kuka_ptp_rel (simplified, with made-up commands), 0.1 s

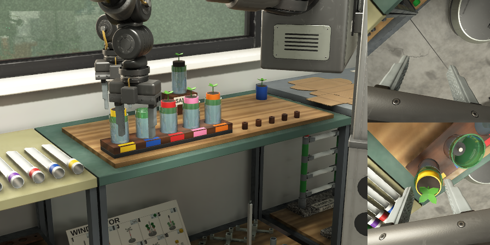R joints 99 -16 -121 62 -63 23 54, 553 59 153, 0 0 -100, -88 -47 0, 52. L joints 100 37 -117 130 -69 -7 94, 401 250 147, 0 0 -100, -100 -9 0, 64. Torso joints 768. Base. Camera -141 1298 518, 36 -89 -29, -93 -37 -1

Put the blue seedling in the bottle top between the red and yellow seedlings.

R: PTP_REL {A1 1.00, A2 0.19, A3 0.62, A4 0.39, A5 -0.66, A6 0.58, A7 -0.02}
